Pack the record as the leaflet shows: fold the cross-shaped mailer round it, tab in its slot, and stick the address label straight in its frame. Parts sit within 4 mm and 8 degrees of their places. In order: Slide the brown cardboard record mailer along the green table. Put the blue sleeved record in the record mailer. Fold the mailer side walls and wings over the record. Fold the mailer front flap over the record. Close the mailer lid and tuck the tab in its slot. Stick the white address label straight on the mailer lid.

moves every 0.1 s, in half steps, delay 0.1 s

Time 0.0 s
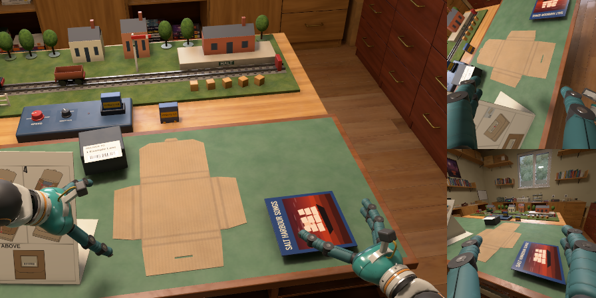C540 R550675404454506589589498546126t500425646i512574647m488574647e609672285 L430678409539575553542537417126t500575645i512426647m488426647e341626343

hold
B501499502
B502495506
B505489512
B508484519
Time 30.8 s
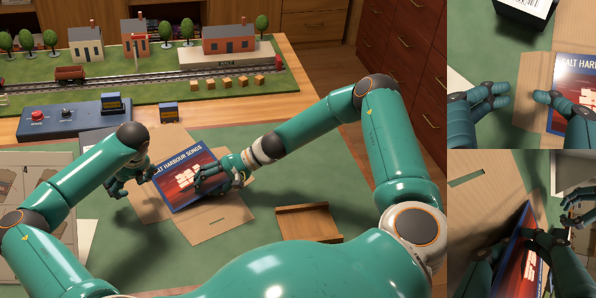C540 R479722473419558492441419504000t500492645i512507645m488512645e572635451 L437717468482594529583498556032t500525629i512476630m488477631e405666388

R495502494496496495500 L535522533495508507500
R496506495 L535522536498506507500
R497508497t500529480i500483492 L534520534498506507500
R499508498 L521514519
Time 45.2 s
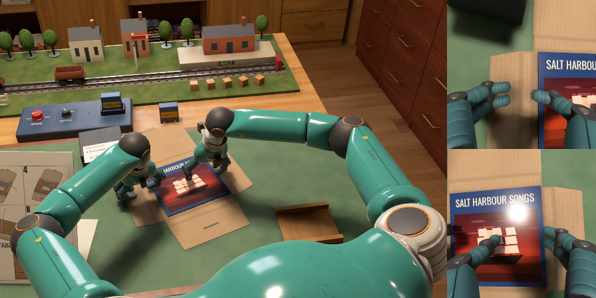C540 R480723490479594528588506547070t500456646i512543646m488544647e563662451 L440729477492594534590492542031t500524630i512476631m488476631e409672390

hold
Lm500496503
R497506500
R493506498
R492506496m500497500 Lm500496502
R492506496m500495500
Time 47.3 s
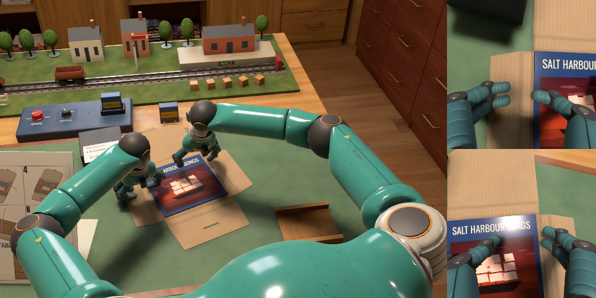C540 R473720502487591539591495542068t500456646i512543646m488541647e551660450 L439729477492594534590492542031t500524630i512476631m488476630e409672390

R474502550516506492500
R482510531510504497500m500501500
R489518517506502498500
R491522511
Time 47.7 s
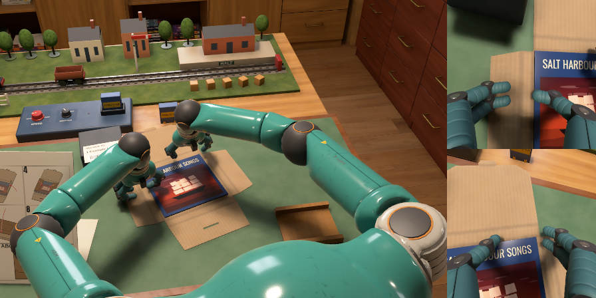C540 R469721511493588548592487538069t500456646i512543646m488542647e537660445 L439729477492594534590492542031t500524630i512476631m488476631e409672390

R492518506
hold
Rt500499500 Lm500496503
hold
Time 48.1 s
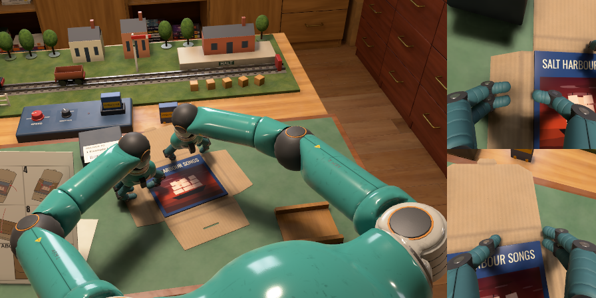C540 R467723512493587549592486538069t500457646i512543646m488542647e533662443 L439729477492594534590492542031t500524630i512476631m488476631e409672390

hold
R502504496
R504504489
R507504489
R510504494t500499500
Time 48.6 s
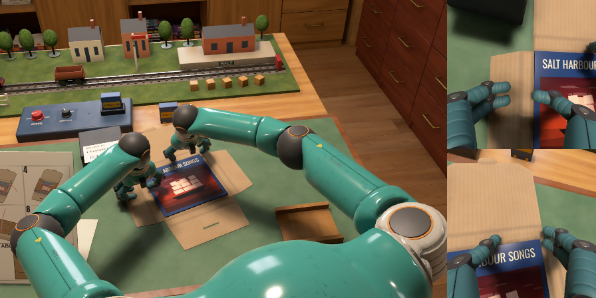C540 R468723511493587549592486538069t500456646i512543646m488542647e535662444 L439729477492594534590492542031t500524630i512476631m488476631e409672390

Rt500499500
hold
hold
R504504499
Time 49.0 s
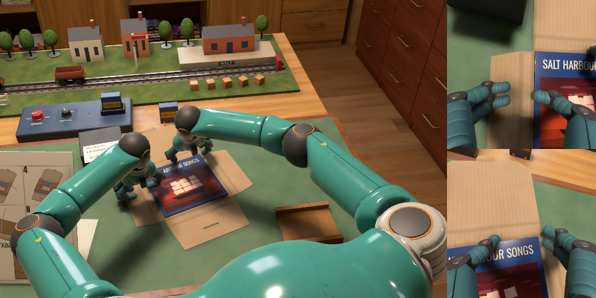C540 R469723510493587549592486537070t500455645i512543646m488542647e537662445 L439729477492594534590492542031t500524630i512476631m488476631e409672390

R506504498
R509504498t500501500
R507504499
Rt500502500
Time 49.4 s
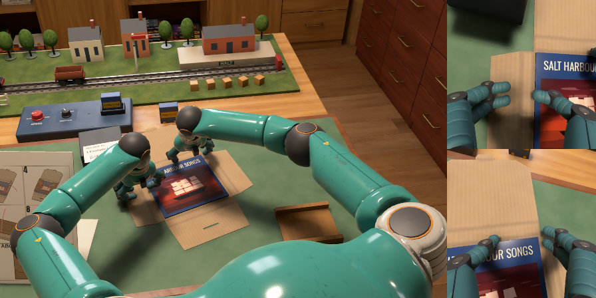C540 R470723510493587549592486537071t500455645i512543646m488542647e539661445 L439729477492594534590492542031t500524630i512476631m488477631e409672390

hold
hold
R498502504t500503500
R495498509
R496482511500502500500t500503500
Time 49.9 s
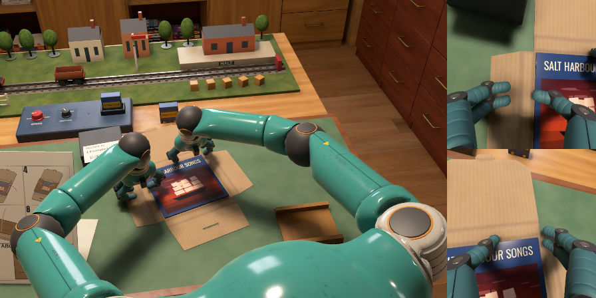C540 R470723510493587549592486537070t500456645i512543646m488542647e539661445 L440729477492594534590492542031t500524630i512476631m488477631e409672390

R505470506498508501500t500501500 L498506501
R526478494495524504500t500499500 L498494501
R544492481492540506500 L499478498m500495503
R553500473491550508500 L498468491500496500500m500497501
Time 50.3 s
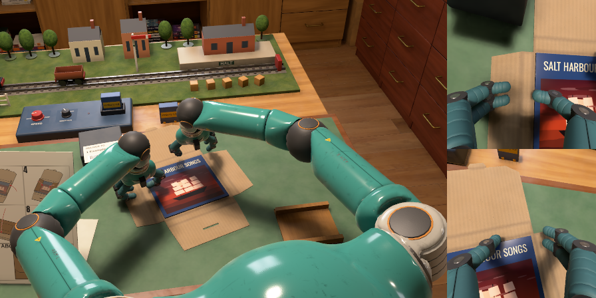C540 R474719510497588547596489525068t500457645i512543646m488542647e539659446 L439728477492594534590492542032t500524630i512476631m488474633e409672391

R555500472491552508500 L497468481500490500500m500502498
R557502471490552506500 L495470473500484500500m500504498
R556502474490550506500 L494474468498482501500m500504498
R555504475490550506500 L493474467498482501500
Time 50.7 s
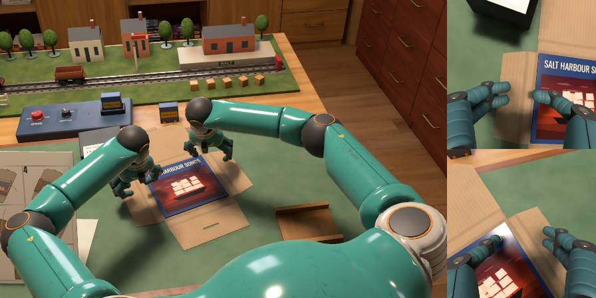C540 R486719504509591540599496487069t500456645i512543646m488543647e548658449 L439721472489594533586492550032t500524630i512476631m488475632e406669389

R550506476491546508500 L496476470498482501500m500501499
R539518478494530505500 L497486481498488501500
R527528483496514501500
R514530491
